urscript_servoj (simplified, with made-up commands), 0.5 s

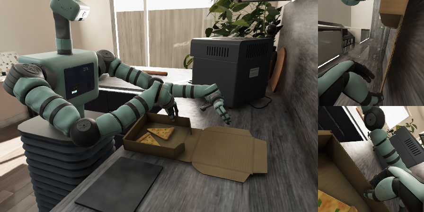R joints 64 22 -45 87 93 -73 -10, 499 89 76, 17 18 -97, 1 98 19, 0, tips 13 35 105, 17 45 105, 4 45 106. L joints 65 20 3 33 110 -75 -92, 719 140 77, 61 -41 -67, 1 86 -51, 36, tips 13 -15 104, 18 -63 105, 4 -64 105. Torso joints 273. Base. Camera 763 -748 456, -35 87 -34, 93 37 -1
right: servoj([1.1237, 0.3755, -0.7825, 1.5164, 1.6165, -1.2674, -0.1812])
right: rq_move(255)
right: set_thumb([0.013, 0.035, 0.105])
right: set_index([0.017, 0.045, 0.105])
right: set_middle([0.004, 0.045, 0.106])
left: servoj([1.1293, 0.3464, 0.0606, 0.5723, 1.9204, -1.3052, -1.6086])
left: rq_move(142)
left: set_thumb([0.013, -0.015, 0.104])
left: set_index([0.018, -0.063, 0.105])
left: set_middle([0.004, -0.064, 0.105])
set_torso([0.273])
set_base([0.000, 0.000, 0.0000])

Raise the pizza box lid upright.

right: servoj([1.1245, 0.3756, -0.7828, 1.5171, 1.6167, -1.2681, -0.1791])
right: set_thumb([0.015, 0.050, 0.099])
right: set_index([0.017, 0.038, 0.102])
right: set_middle([0.004, 0.039, 0.103])
left: servoj([1.1455, 0.2836, 0.0834, 0.4791, 1.9129, -1.2506, -1.7553])
left: rq_move(144)
left: set_thumb([0.012, -0.015, 0.105])
set_base([0.000, 0.000, 0.0001])
